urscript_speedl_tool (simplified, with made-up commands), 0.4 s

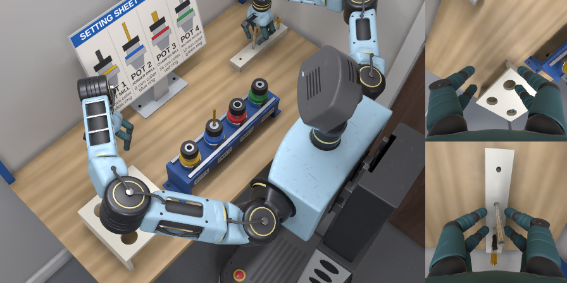R 159 1218 1170, 0 100 0, -77 0 64, 27, tips 19 -22 131, 19 21 131, -19 20 131, -19 -21 131. L -271 1098 670, 0 100 0, 100 0 -7, 70, tips 19 43 131, 19 -43 131, -19 -43 131, -19 43 131. Base. Camera 1301, 0 86 52, 100 0 0

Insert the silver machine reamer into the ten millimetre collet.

right: speedl(in_tool([0.000, 0.000, 0.000, 0.00, 0.00, 0.00]), a=5)
right: rq_move(189)
right: set_thumb([0.000, 0.003, 0.000])
right: set_index([0.000, -0.014, 0.001])
right: set_middle([0.000, -0.004, 0.002])
right: set_ring([0.000, 0.005, 0.001])
left: speedl(in_tool([0.000, 0.000, 0.000, 0.00, 0.00, 0.00]), a=5)
left: rq_move(96)
left: set_thumb([0.000, 0.000, 0.000])
left: set_index([0.000, 0.000, 0.000])
left: set_middle([0.000, 0.000, 0.000])
left: set_ring([0.000, 0.000, 0.000])
set_base([0.000, 0.000, 0.000])
